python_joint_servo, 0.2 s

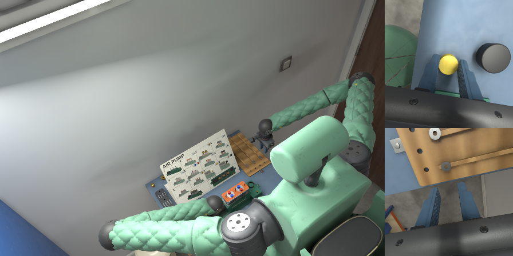R joints 77 60 -115 117 -115 61 -25, 581 -321 83, 0 0 -100, 100 0 0, 27. L joints 65 47 -120 130 -135 84 7, 396 217 31, 0 28 -96, 100 0 0, 28. Torso joints 897. Base. Camera -205 496 1636, 58 -28 -76, -53 -84 -10
right.servo_j([1.349, 1.054, -2.011, 2.044, -2.004, 1.072, -0.443])
right.gripper.move(0.027)
left.servo_j([1.137, 0.814, -2.093, 2.261, -2.364, 1.472, 0.121])
left.gripper.move(0.028)
torso.move(0.897)
base.move(0.000, 0.000, 0.000)

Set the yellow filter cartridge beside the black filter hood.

left.servo_j([1.131, 0.811, -2.094, 2.253, -2.367, 1.468, 0.120])
left.gripper.move(0.043)
